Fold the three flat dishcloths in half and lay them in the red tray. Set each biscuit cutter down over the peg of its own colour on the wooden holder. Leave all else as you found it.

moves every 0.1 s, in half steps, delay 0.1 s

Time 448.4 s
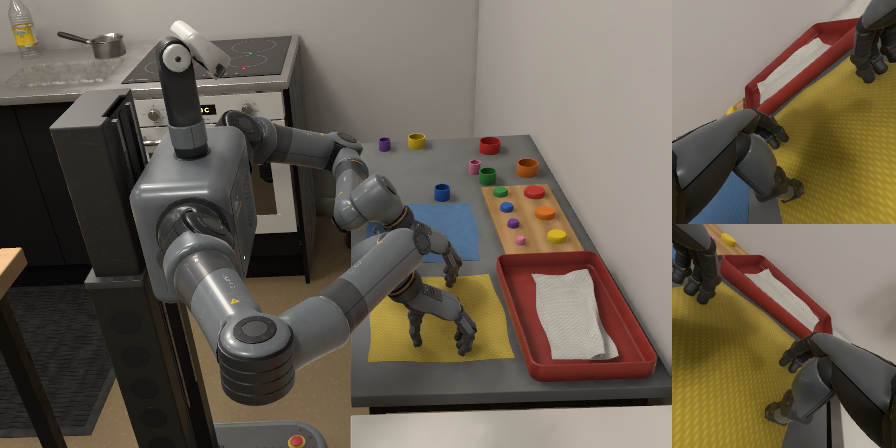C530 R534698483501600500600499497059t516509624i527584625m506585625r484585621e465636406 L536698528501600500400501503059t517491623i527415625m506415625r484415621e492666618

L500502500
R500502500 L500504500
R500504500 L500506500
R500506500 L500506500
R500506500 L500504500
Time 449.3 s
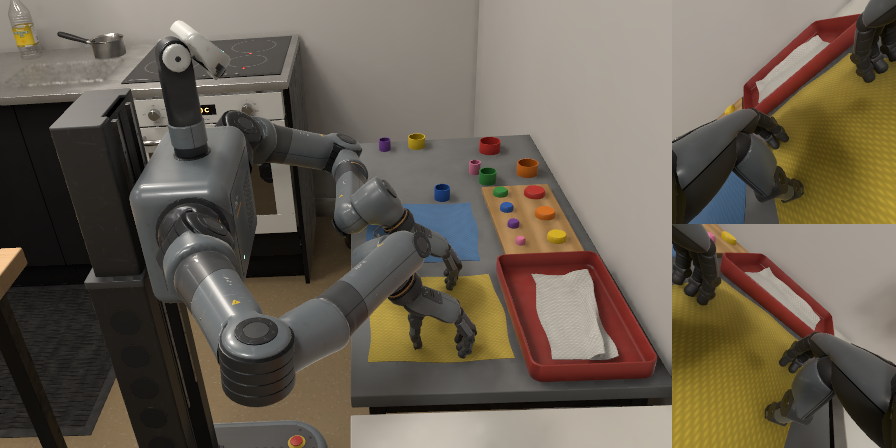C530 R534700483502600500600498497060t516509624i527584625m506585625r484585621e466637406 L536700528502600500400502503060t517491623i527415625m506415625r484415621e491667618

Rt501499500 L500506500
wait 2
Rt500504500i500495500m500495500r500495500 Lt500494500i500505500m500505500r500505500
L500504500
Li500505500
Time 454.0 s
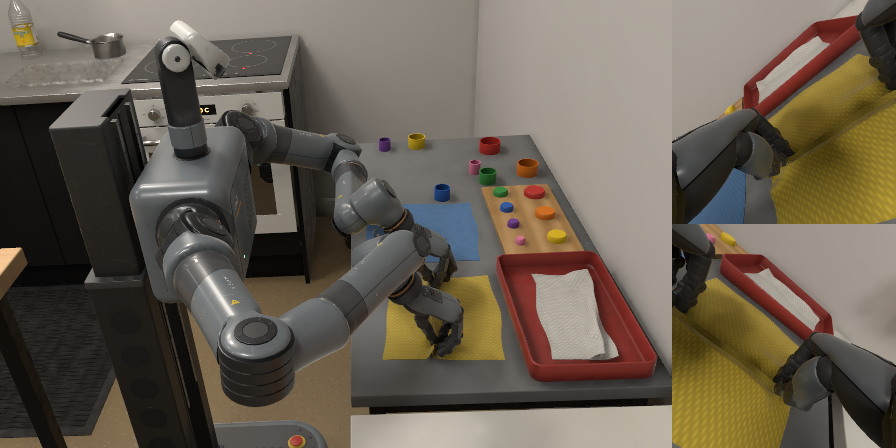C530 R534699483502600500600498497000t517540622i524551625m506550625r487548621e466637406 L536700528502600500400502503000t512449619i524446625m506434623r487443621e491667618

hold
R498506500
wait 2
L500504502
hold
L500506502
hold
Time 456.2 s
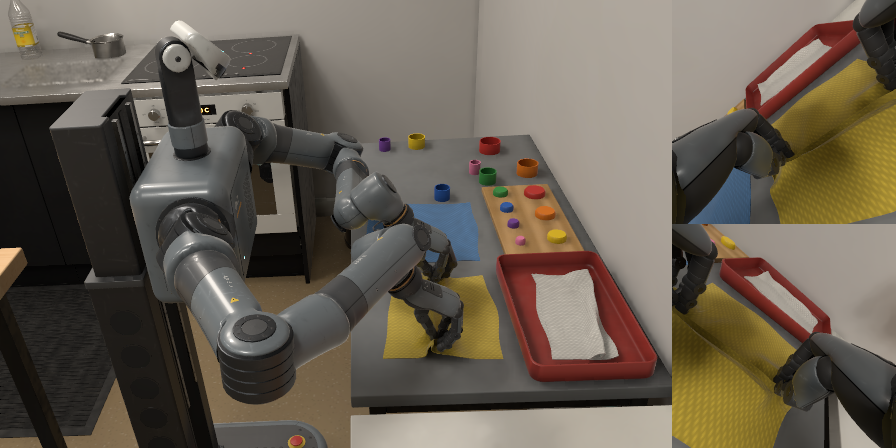C530 R534695484501600500600499497000t517540622i524551625m506550625r487548621e466635406 L536695528501600500400501503000t511445618i524451624m506433624r487444621e492665617

R502476498 L502474502t510477486m500509496r500501499
R502474498498500502500 L502472502
R502470498 L502470502
R502466498 L502468502
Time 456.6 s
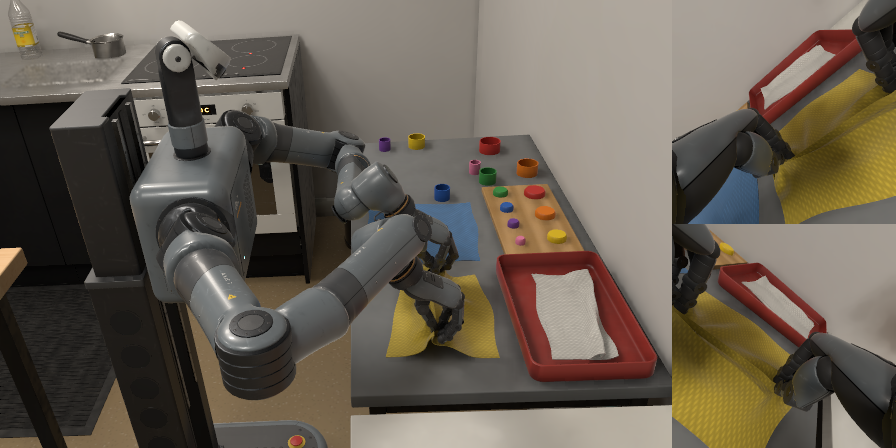C530 R535689483500600500600500497000t517540622i524551625m506550625r487548621e466633406 L536690528500600500400500503000t511445618i524451624m506432624r487445621e494664616

R502466498 L502464502
R502464498 L502462502
R504460497 L502460502e512478496
R506460497 L502460500
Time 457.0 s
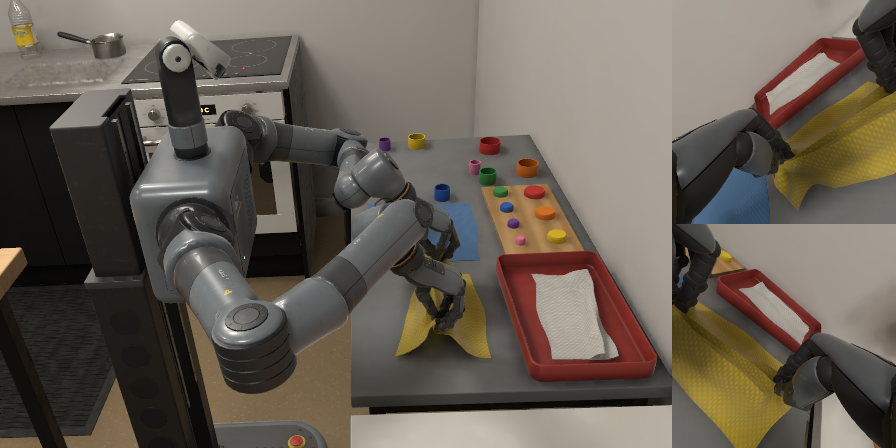C530 R535682483500600500600500497000t517540622i524551625m506549625r487548621e465630406 L536683528500600500400500503000t511445618i524451624m506432624r487445621e496660615

R504462497m500487493 L504458501
R506460497 L506460499500500502500
R510460496 L510460498e513472494
R515460495 L516460497e514456500
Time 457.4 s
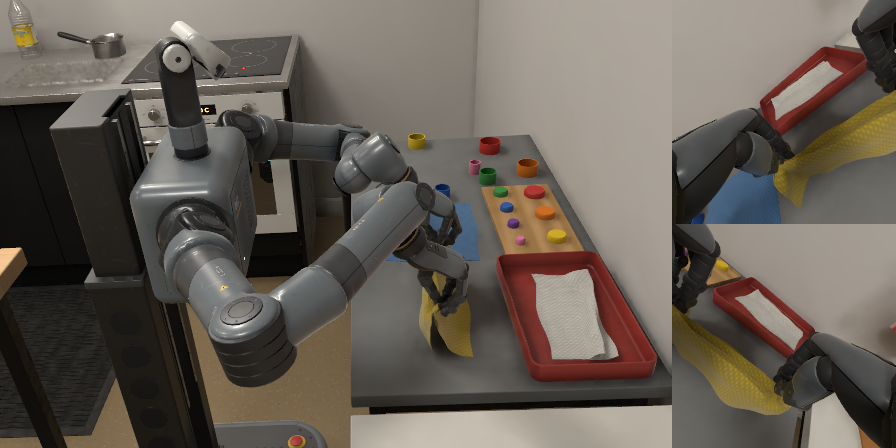C530 R536673483500600500600500497000t518540622i524551625m506548625r487548621e465628407 L538673527499600500400499503000t511445618i524451624m506432624r487445621e499656613

R523462494 L524460498e514454498
R527468493 L528466497e511468494
R531478493 L530478497
R531490493 L532488495
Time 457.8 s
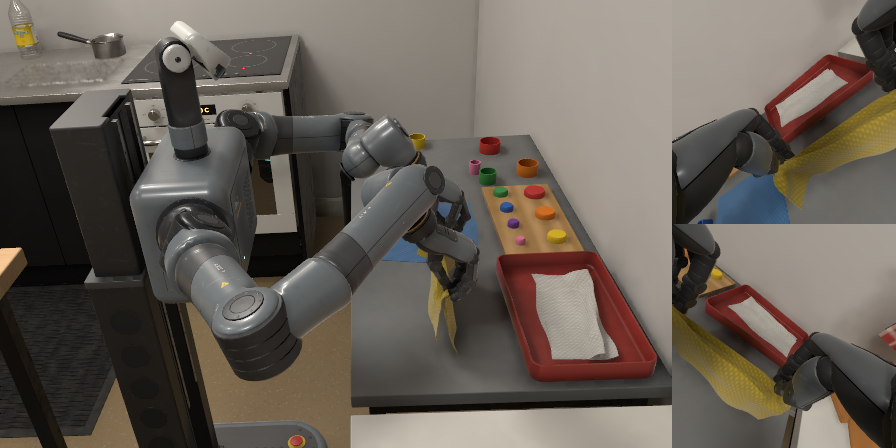C530 R542666482500600500600500497000t518540622i524551625m506548625r487548621e468627408 L543667526499600500400499503000t511445618i524451624m506432624r487445621e501649612

R533498493 L534496494
R535502492 L536500494
R535504492 L536502496
R535504492500500500500 L536504496
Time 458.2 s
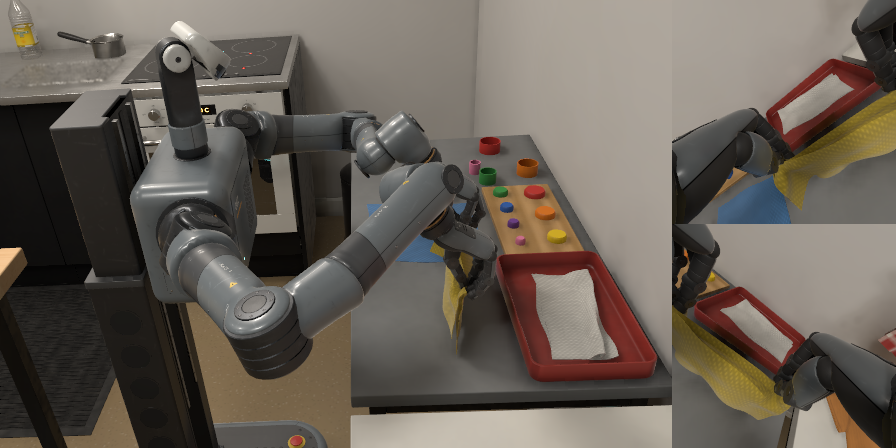C530 R548666480500600500600500497000t518540622i524551625m506548625r487548621e471629409 L549666525499600501400499503000t511445618i524451624m506432624r487445621e503648609

R533506493 L534506496
R529508493 L530506495
R525508494 L526506496
R519508495 L520506499
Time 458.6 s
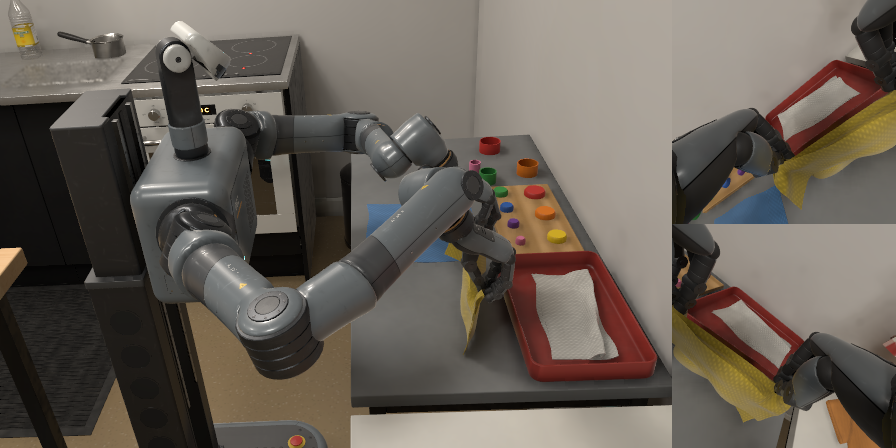C530 R555667479500600500600500497000t518541621i524551625m506548625r487548621e474630411 L557668523499600501400499503000t511445618i524451624m506432624r487445621e504648606

R513506496 L514506500
R510504496 L510504500
hold
hold
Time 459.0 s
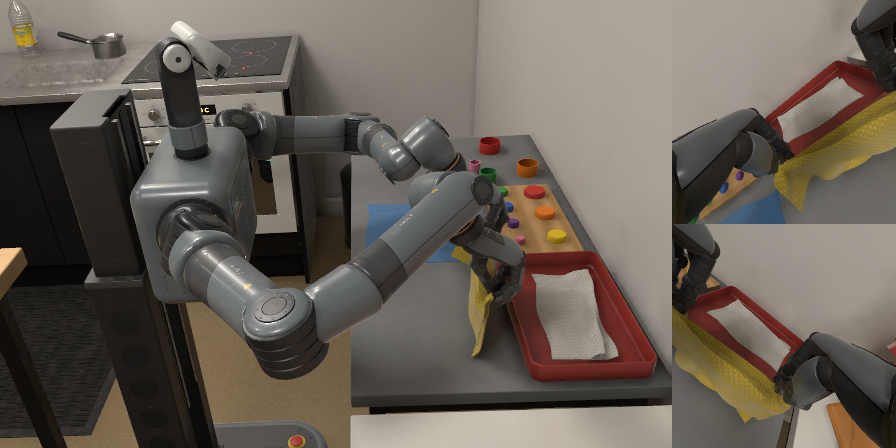C530 R557668479500600500600500497000t518541621i524551625m506548625r487548621e475631412 L559669523499600501400499503000t511445618i524451624m506432624r487445621e504648606

R500500498
hold
hold
hold
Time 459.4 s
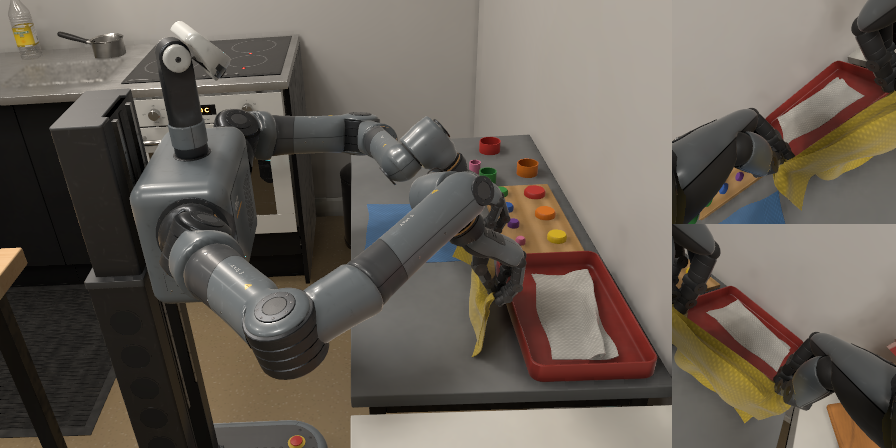C530 R557668478500600500600500497000t518541621i524551625m506548625r487548621e475631412 L559669523500600501400500503000t511445618i524451624m506432624r487445621e504648606

hold
hold
hold
R504502497 L504500501
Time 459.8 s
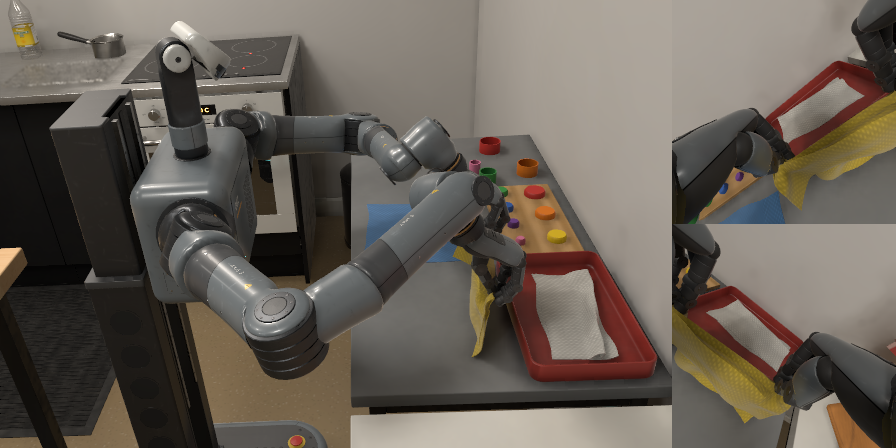C530 R557668478500600500600500497000t518541621i524551625m506548625r487548621e475631412 L559669523500600500400500503000t511445618i524451624m506432624r487445621e504648606

R508504499 L508502501
R514504498 L512504500
R518506499 L516506499
R522508498 L522506500
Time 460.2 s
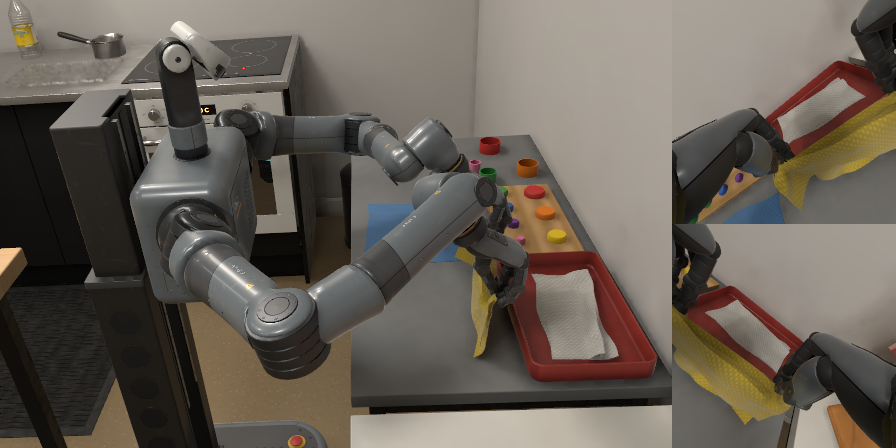C530 R560669478500600500600500497000t518541621i524551625m506548625r487548621e476632412 L561669522499600501400499503000t511444618i524451624m506432624r487445621e504648605

R526510498 L526508500500500498500
R528512499 L530510499
R532512499 L534510498
R536512500 L536510500
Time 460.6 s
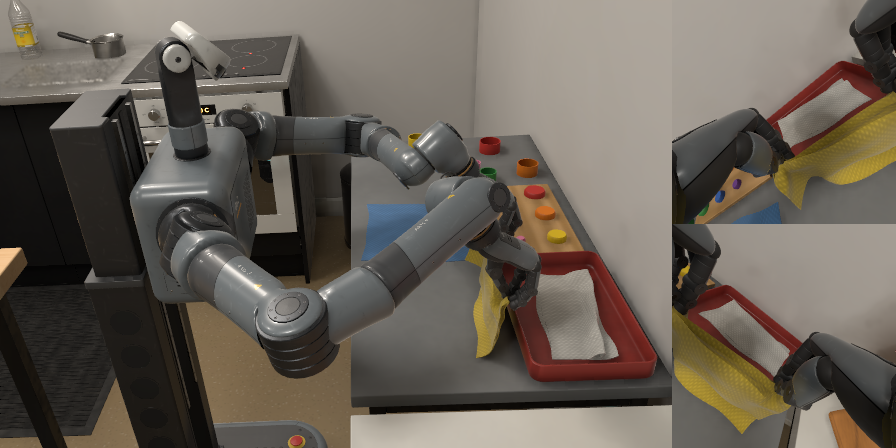C530 R565671478500600500600500497000t518541621i524551625m506548625r487548621e480634415 L567671522500600500400500503000t511444618i524451624m506432624r487445621e505648602

R538512500 L538512500e504492489
R536514500 L539512502
R536514498 L539512502
R536514498 L536514500
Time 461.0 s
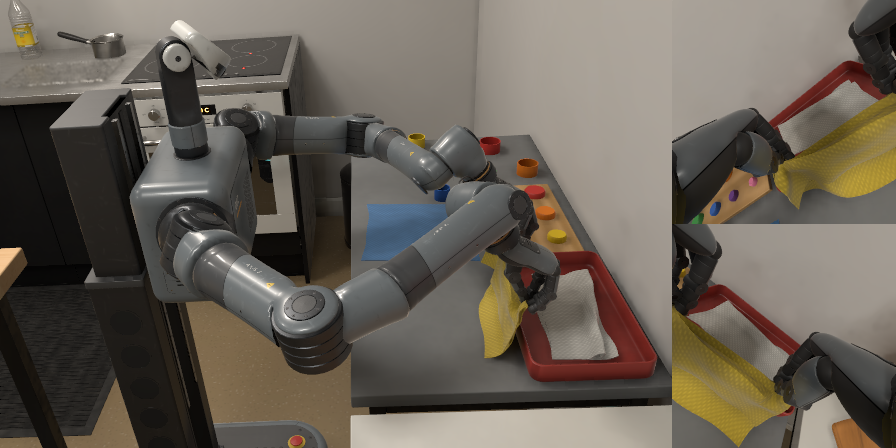C530 R573674478500600500600500497000t518541621i524551625m506548625r487548621e484636419 L575674521500600501400500503000t511444618i524452624m506432624r487445621e506647599

R536514500 L536516500
R534518498 L535520500
R530522499 L533522503m500510496
R528526499 L531524503
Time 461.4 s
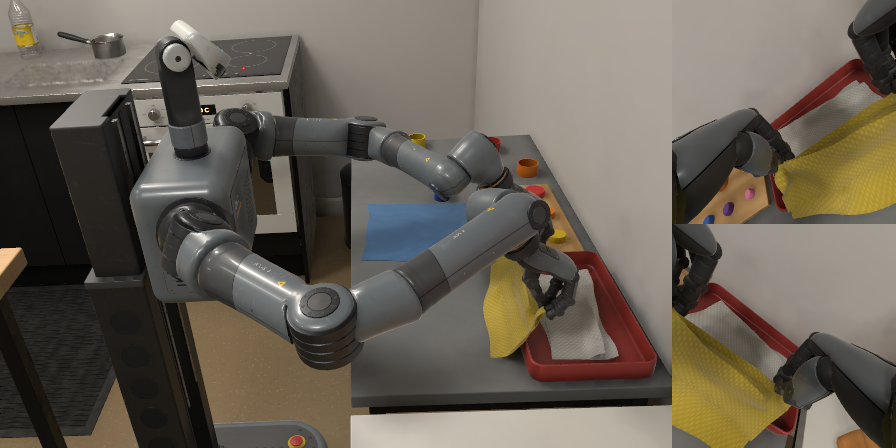C530 R581678478500600500600500497000t518541621i524551625m506548625r487548621e488638422 L582678521500600501400500503000t511444618i524452624m506432624r487445621e507648596

R530526499 L531524501
R532522499 L533522501500500498500
R532520499500500498500 L535520500
R534518498501500496500 L537518502499500496500
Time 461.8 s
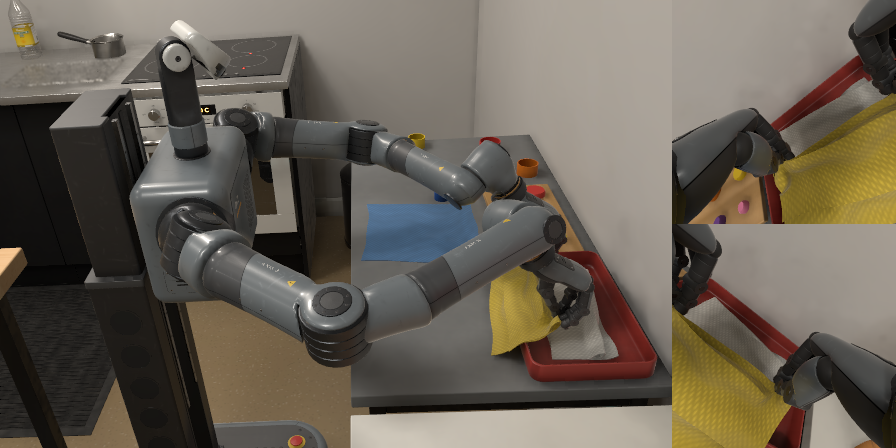C530 R588683477500600500600500497000t518541621i524551625m506548625r487548621e491640426 L589683521500600500400500503000t511444618i524452624m506432624r487445621e507649592

R535518500 L537518502
R535516500499500496500 L537516502499500496500
R536514498 L537516502
R536512498499500496500 L539514502499500496500
